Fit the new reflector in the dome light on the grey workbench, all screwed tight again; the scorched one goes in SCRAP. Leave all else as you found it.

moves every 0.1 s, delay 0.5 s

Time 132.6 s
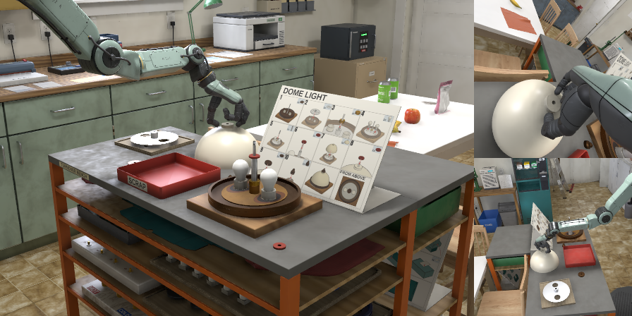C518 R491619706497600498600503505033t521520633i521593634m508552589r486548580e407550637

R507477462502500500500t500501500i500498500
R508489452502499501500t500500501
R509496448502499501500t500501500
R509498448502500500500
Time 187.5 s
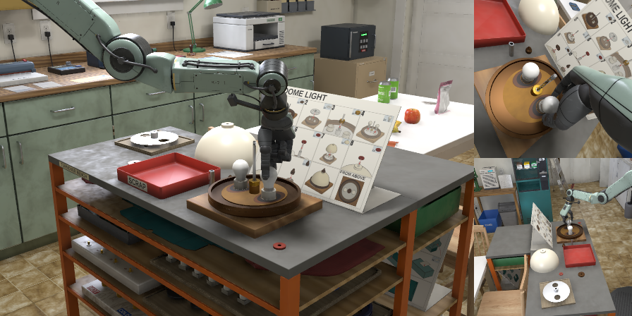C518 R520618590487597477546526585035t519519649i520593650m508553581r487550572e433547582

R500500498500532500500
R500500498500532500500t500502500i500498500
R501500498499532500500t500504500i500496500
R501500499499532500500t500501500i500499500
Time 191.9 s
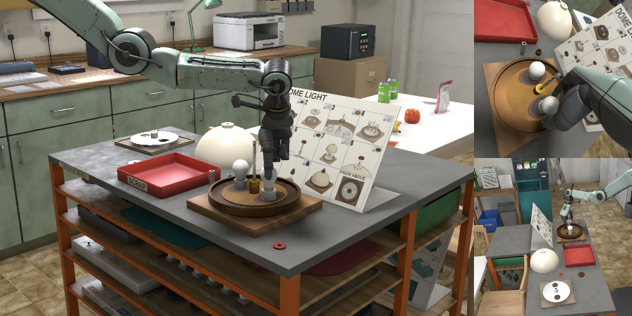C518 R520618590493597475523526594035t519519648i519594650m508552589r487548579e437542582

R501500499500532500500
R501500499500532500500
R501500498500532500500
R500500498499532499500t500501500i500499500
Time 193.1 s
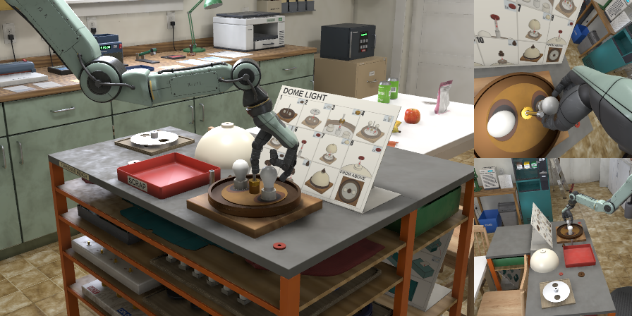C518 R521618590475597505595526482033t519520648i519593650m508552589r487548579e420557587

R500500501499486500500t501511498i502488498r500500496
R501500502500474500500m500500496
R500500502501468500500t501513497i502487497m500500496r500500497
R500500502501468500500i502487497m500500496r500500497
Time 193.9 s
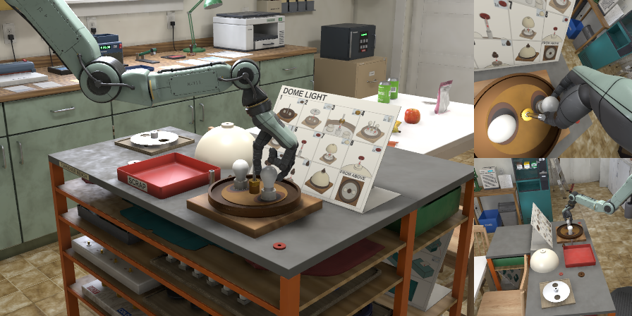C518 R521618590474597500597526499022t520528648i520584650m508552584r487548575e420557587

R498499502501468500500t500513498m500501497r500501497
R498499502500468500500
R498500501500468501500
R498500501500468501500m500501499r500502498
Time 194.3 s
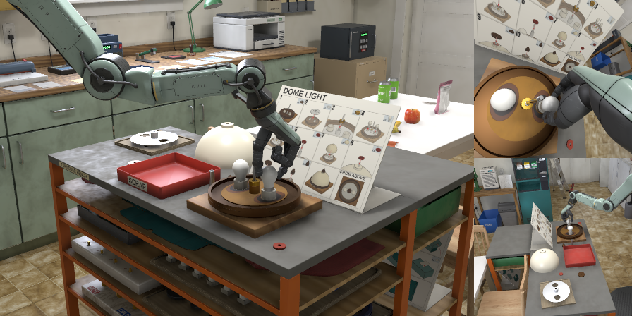C518 R521618590477596487585526545021t520528648i520584650m508553579r487549571e425554584

R497500501501468500500
R497500501501468500500
R497500500500468501500
R498500500500470501500t501510498i501490498
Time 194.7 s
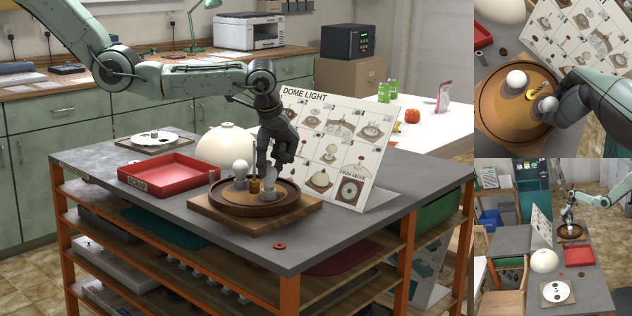C518 R521618590486596478553527581022t520528649i520584650m508554576r487550569e431548582

R499500500500481500500t500503500i500497500
R499500500500493500500t500499500i500501500
hold
R500500500500502500500t500499500i500501500
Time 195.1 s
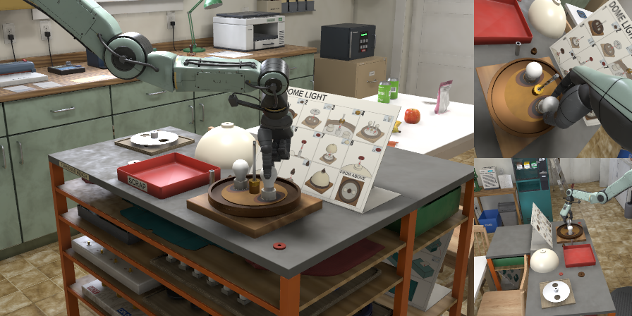C518 R520618590498596474507526596022t519528649i520584650m508554576r487552567e440540582

R501500500500514500500i500501500
R502500500500527500500t500499500
R502500499500532500500t500495500i500505500m500500501r500499501
R502499499500532500500t500492500i500508500m500499506r500498506
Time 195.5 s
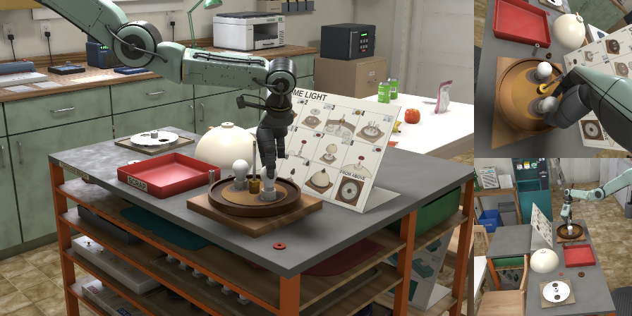C518 R520618590503596474490526596025t519526649i520586650m508554576r487552567e443536582

R502500499500532499500m500498509
R502500499500533499500m500498509r500499506
R501500499500533500500i500502500m499500507r500499506
R501500499500532500500m499500505r500499506
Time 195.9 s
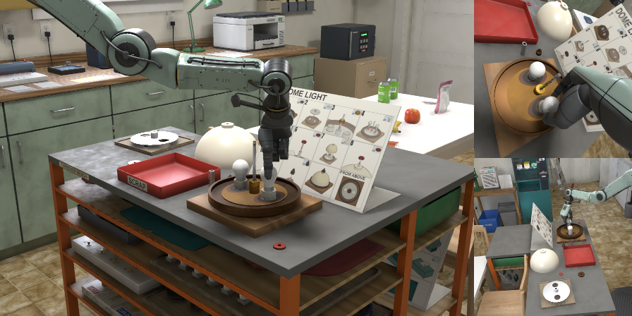C518 R520618590492596475528527592029t519523649i520589650m508554576r487552567e437542582

R501501499499531499500r500499505
R501500498499532499500m500500502
R501500498500532500500
R501500499500532500500t500502500i500498500
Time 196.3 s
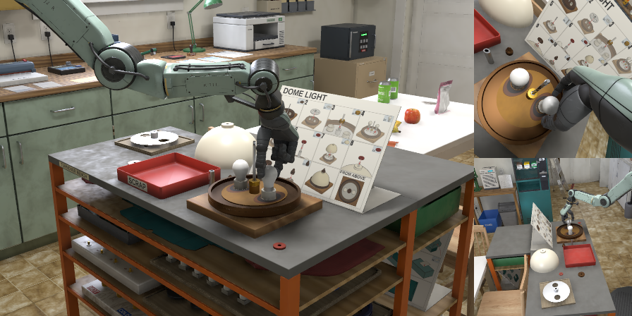C518 R520618590482596481566526571036t519518649i519594650m508552586r487550575e429550582

R500500498499532500500t500504500i500496500
R500500498499532500500t500501500i500499500
R500500499500532500500t500504500i500496500
R499500499500530500500t500506500i500494500
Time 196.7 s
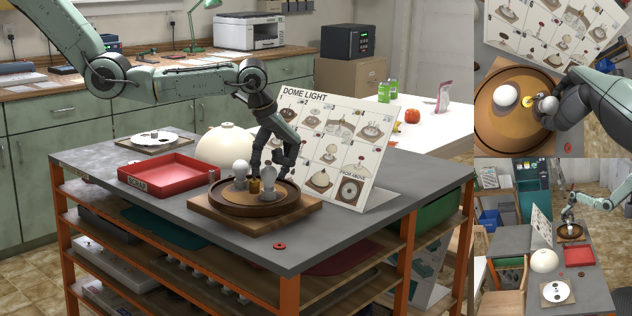C518 R521618590475597492592526530037t519517649i520595650m508552589r487549579e423555585

R499500499499518500500t500510500i500490500
R500500500499506500500t500506500i500493500
Rt500504499i500495499
R500500500500497500500t501508498i501491498m500500497r500500497
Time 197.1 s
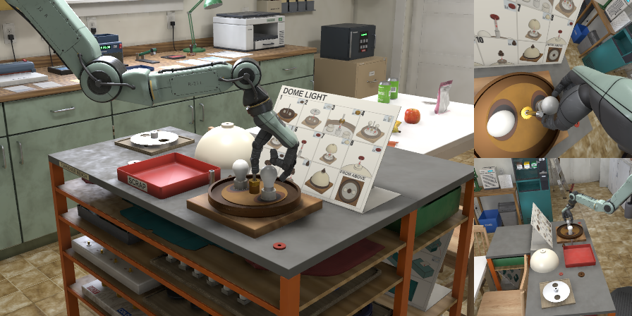C518 R521618589474596505595526482034t519520649i520593650m508552589r487549579e420557587

R500500501500486500500t502512497i502487497m500500496
R501500502500474500500t501512498r500500496
R501499502500468500500i502487498m500500496r500500497
R500499502500467500500t501512498m500500496r500500497
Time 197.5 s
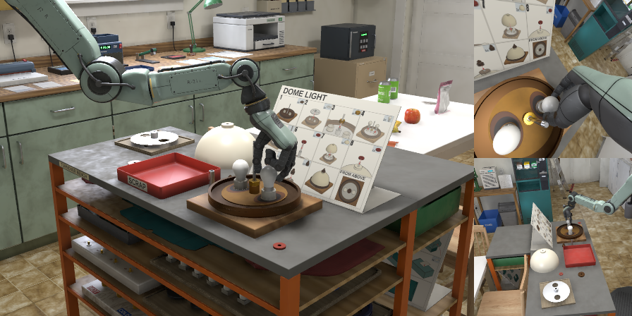C518 R521618589475597509590526466023t519527649i520586650m508552589r487549579e420557589

R500500502501468500500r500500497
R499500502501468500500m500500496r500501497
R499500502500468500500
R498500502500468500500m500500496r500501497
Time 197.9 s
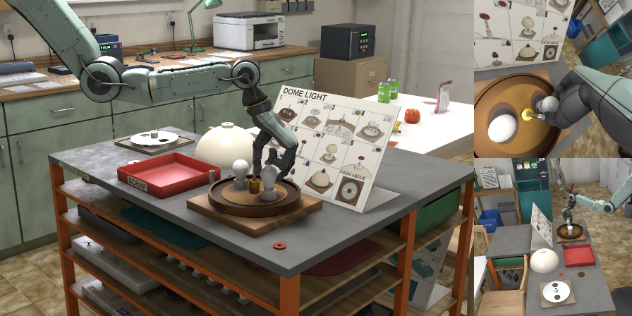C518 R521618590474596498596526505021t520528648i520584650m508553584r487549575e421557587

R498500502501468501500
R498500502501468501500m500501497r500501497
R498500501500468500500
R497500501500468500500
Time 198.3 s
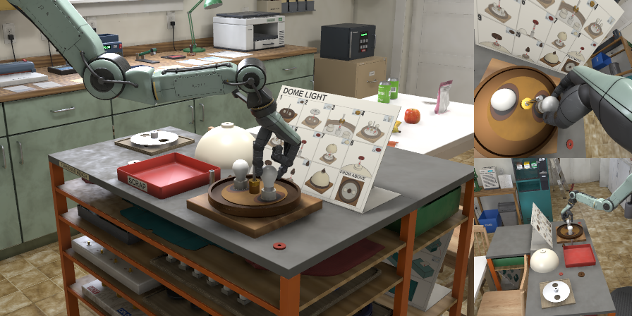C518 R521618590477596487585526545021t520528649i520584650m508553580r487550572e424554584

R497500501500468501500r500501499
R498500501500468501500
R497500500500468501500
R497499500501470500500t501509498i501491498
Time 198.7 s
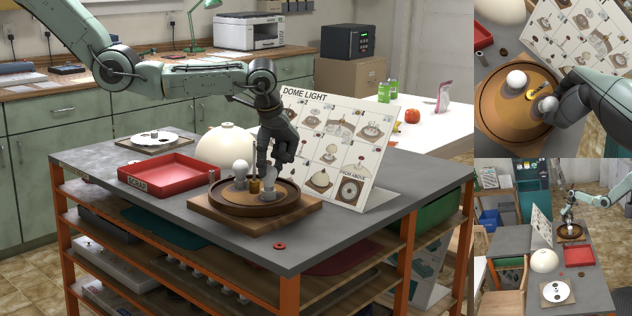C518 R521618590486596478553526581022t519528649i520584650m508553577r487551569e431548582

R498500500501481500500t500503499i500497499
R499500500500493501500t500499500i500501500
hold
Rt500499500i500501500
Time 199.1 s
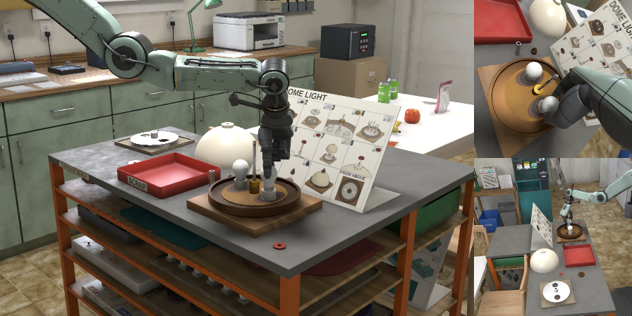C518 R520617590498596473507527596022t519528649i520584650m508554576r487552568e440540582

hold
Rt501497500i500503500
Rt501494500i500507500m500499504r500498504
Rt501493500i500507500m500499508r500499506
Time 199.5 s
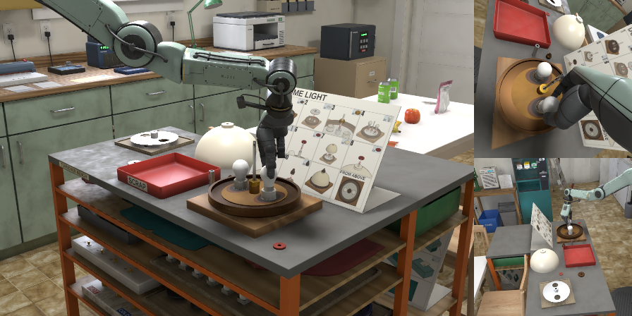C518 R520617590502597474490526596025t519526648i519586650m508554576r487552568e443535582

Rt500495500m500498509r500499506
Rm500500507r500499507
R500500500500502500500m500500505
R501500500500514499500m500501504r500499505
R502500500500526499500t500499500i500501500
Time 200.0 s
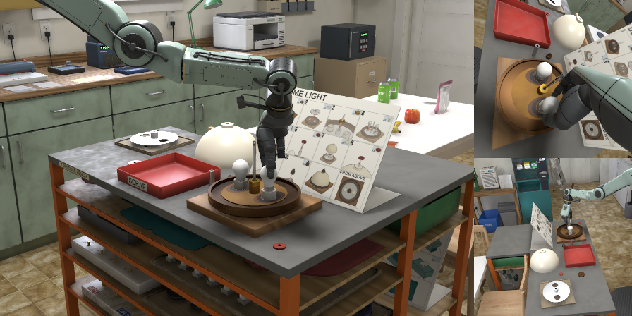C518 R520617590502597474490526596032t519521648i519592650m508553580r487550571e443535582

R502500500500531500500
R502499499500533500500t500499500i500501500
R502500499500533500500
R502500499500532499500
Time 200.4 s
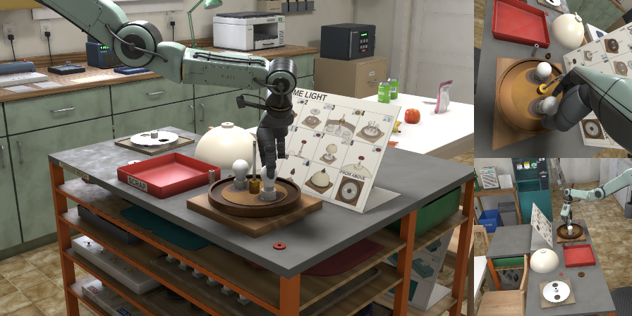C518 R520618590500597474499526597035t519519648i519594650m508552588r487549578e441538582

R502500499499532499500
R501500499499532500500
R501500499500532500500
R501501498500532499500
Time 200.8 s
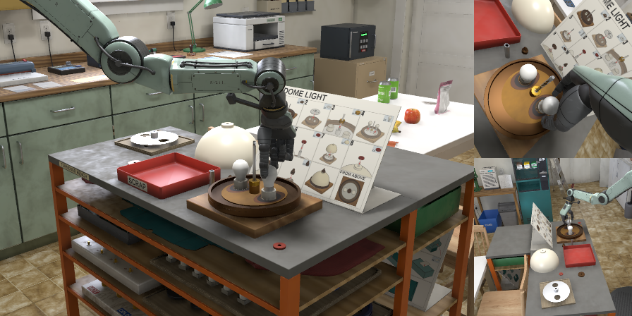C518 R520617590487597477546526585037t519518648i519595650m508553589r487549579e433546582

R500500498500532499500
R500500498500532500500t500501500i500499500
R500500498499532500500t500504500i500496500
R500500499499532500500t500501500i500499500
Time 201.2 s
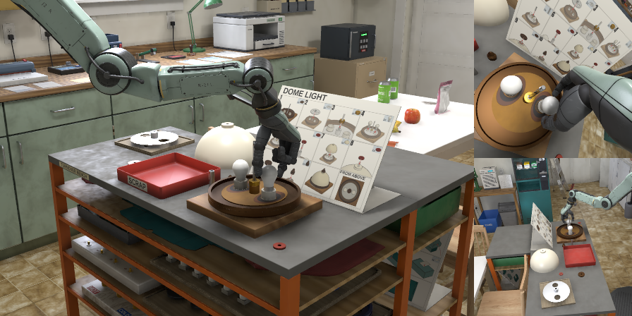C518 R521617590477597487584526547037t519518648i519595650m508553589r487549580e426553583

R500500499500532500500
R500501498500530500500t500501500i500498500
R500500499499518500500t500504500i500494500
R500500500499506500500t500508500i500491500
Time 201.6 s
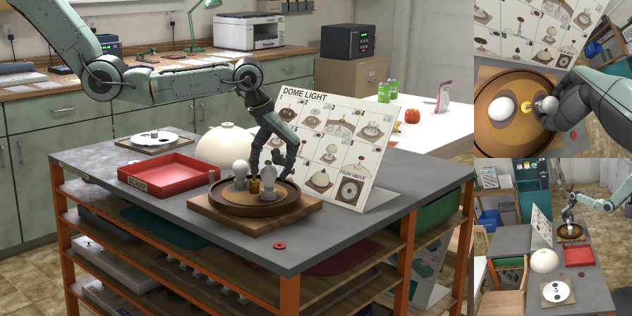C518 R521617589474597498596526506035t519519648i519594650m508553589r487549580e421557586

Rt500510500i501489500
Rt500509500i500495500
Rt500498500i500499500
Rt500503499i500494498m500500499r500500499
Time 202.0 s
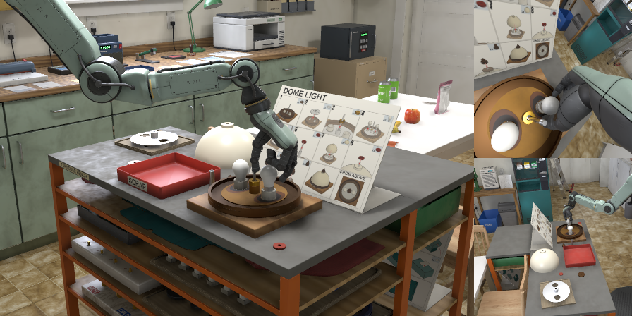C518 R521617589476597509591526467031t519522648i520589650m508553589r487549580e420557588

Rt501507498i502489497m500500496r500500496
R500500500500497500500t501512498i502487497
R500499501500485500500m500500496r500500496
R500499502500473500500i501488498m500500496r500500497
R500499502501468500500m500500496r500500497
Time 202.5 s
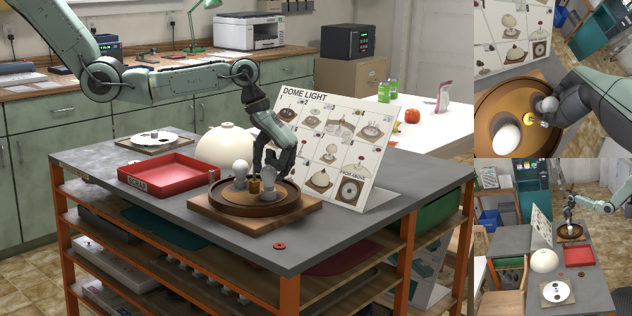C518 R521617589476597508591526467024t519526649i520585650m508553589r487549579e420557589

R499499503501466500500m500500496r500500497
R499500502500466500500t500511498i502487497m500500496r500501497
R499500502500467500500
R498500502501467500500m500500497r500501497
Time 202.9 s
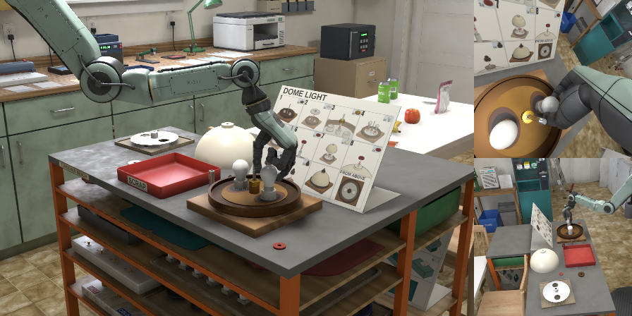C518 R521617590474597501596526494022t520527648i520583650m508553583r487549574e420557587

R498500502501466501500m500501497r500501497
R498500501500467501500
R498500501500467500500
R498500501500467500500
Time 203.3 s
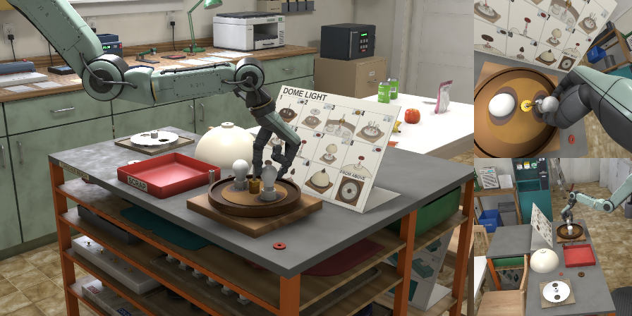C518 R521617590477597488587526543022t520527648i520583650m508553579r487550571e423555585

R498499501500467501500
R498499500500466501500
R498500500501466500500
R498500500501467500500
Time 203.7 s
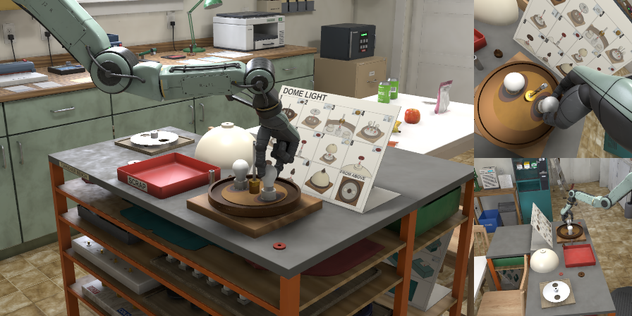C518 R520617590486597478553526580022t519527648i520583650m508554576r487551568e430549582

R497499500500469501500
R498499500499481501500
hold
R500500500500500500500
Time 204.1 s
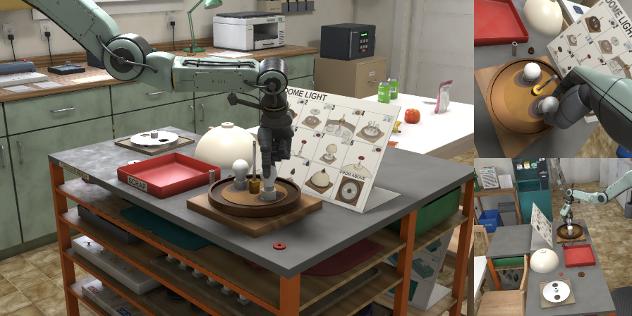C518 R520617590497597474512526596022t519527649i520583650m508554576r487551568e439541582

Rr500501499
hold
R500498500
R500496500
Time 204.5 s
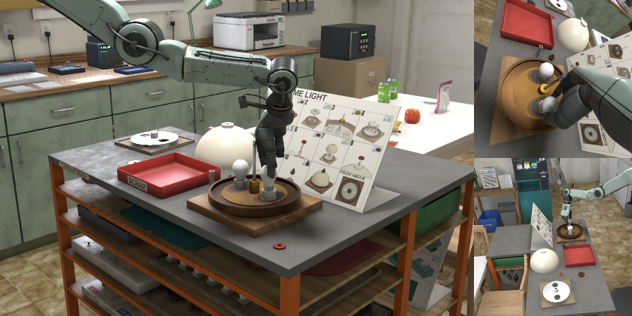C518 R520617591504596474483526595022t519527649i520583650m508554576r487551568e444534582

R500495499
R499495499
R500497500
hold
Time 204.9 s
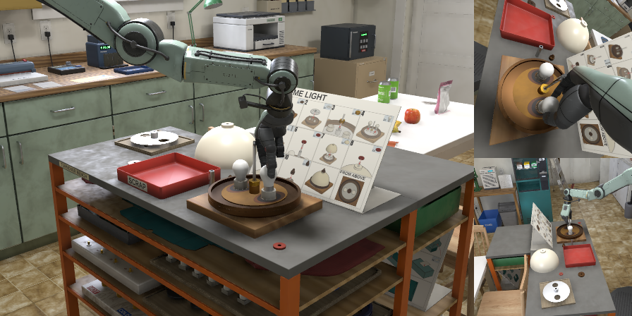C518 R520617590505597474484526595022t519527649i520583650m508554576r487552567e444534582

hold
R500486501
R501472505
R503472519500504500500
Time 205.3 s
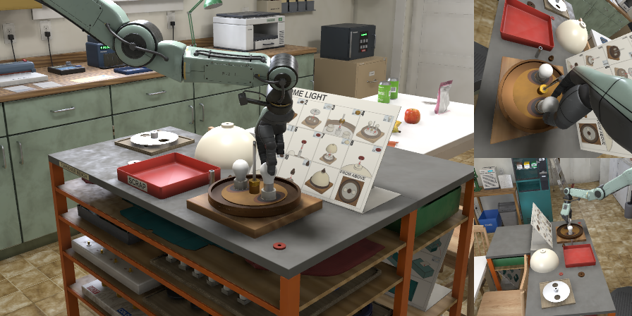C518 R520615590505597474484526595022t519527649i520583650m508554576r487552567e443535582

R506480533500508500500
R509494542500509501500
R510507547500510501500
R509513548500511500500
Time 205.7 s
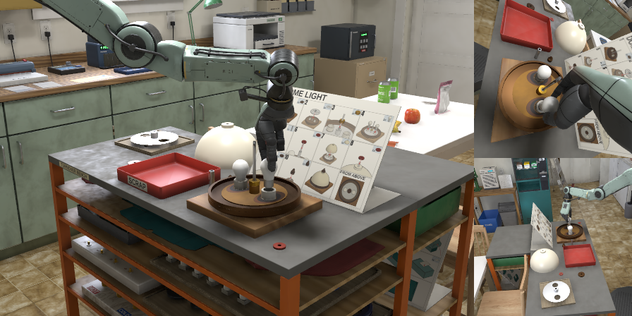C518 R520607592505597474485526595022t519527649i520583650m508554576r487552567e442537583

R506514547500511499500
R501513547501511499500t502512498
R496513547501511499500
R489515546500511499500
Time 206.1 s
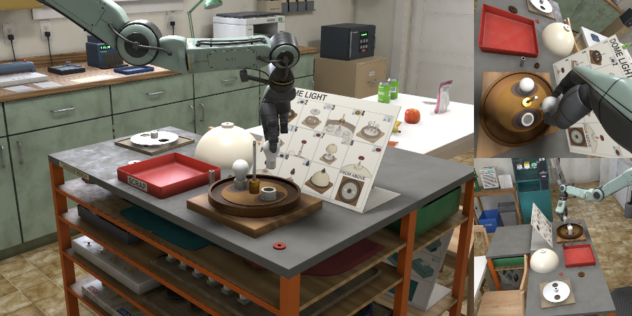C518 R524607611499596473499527596022t519527649i520583650m508554576r487552567e444534591

R483516543500512499500
R477515540501512499500
R471514537501511499500
R467514534500510499500
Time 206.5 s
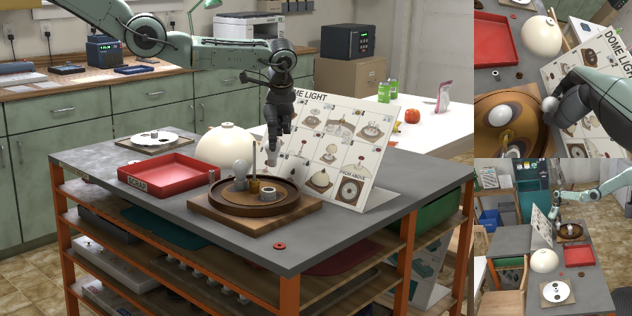C518 R524612630496596474513527595023t520527649i520583650m508554576r487552567e444533601

R465513532500510500500
R465513532501510500500
R467514530501510500500
R477516520500507500500
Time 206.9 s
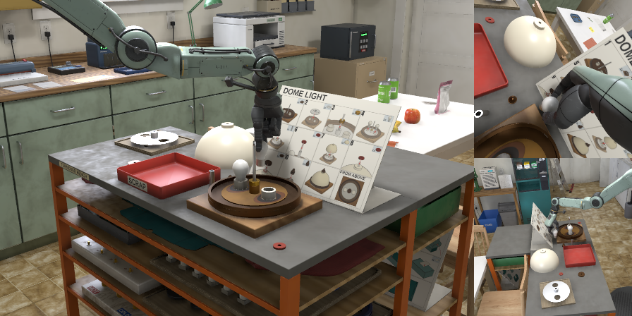C518 R512619650491596475532527591023t520527649i520583650m508554576r487552567e432544608

R487517511500503500500
R495511505500501500500
R499504501
hold
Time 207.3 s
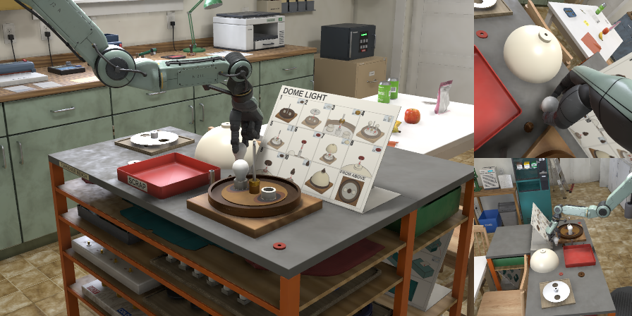C518 R497625663488597477546526585023t520527649i520583650m508554576r487552567e418555612

hold
R501502500
R501506500
R501506500
